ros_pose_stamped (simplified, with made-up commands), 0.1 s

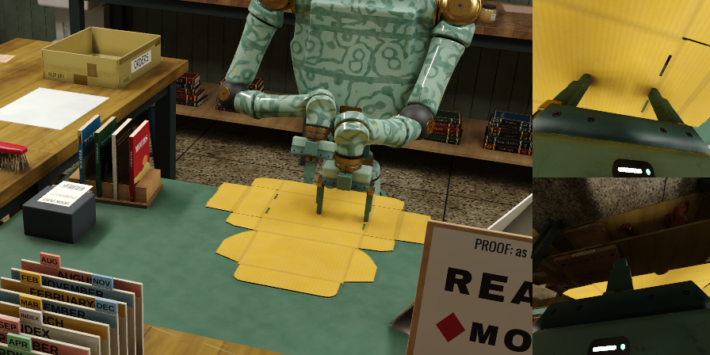R 296 -73 -8, 39 -1 -92, 1 100 -1, 0. L 467 49 15, 1 0 -100, -1 100 0, 103. Base. Camera 2109 259 839, -88 -22 -41, -26 96 5
right_pose: {position: {x: 0.2957, y: -0.0734, z: -0.0081}, orientation: {x: 0.003, y: 0.980, z: -0.007, w: 0.199}}
right_gripper: {position: 0.0000}
left_pose: {position: {x: 0.4674, y: 0.0495, z: 0.0148}, orientation: {x: -0.006, y: 1.000, z: 0.001, w: 0.004}}
left_gripper: {position: 0.1029}
base: {forward: 0.0000, left: 0.0000, turn_left: 0.000}

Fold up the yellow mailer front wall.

right_pose: {position: {x: 0.3090, y: -0.0723, z: -0.0129}, orientation: {x: 0.000, y: 0.968, z: -0.003, w: 0.251}}
left_pose: {position: {x: 0.4668, y: 0.0501, z: -0.0003}, orientation: {x: -0.006, y: 1.000, z: 0.001, w: 0.003}}
left_gripper: {position: 0.1031}
base: {forward: 0.0000, left: 0.0001, turn_left: 0.000}
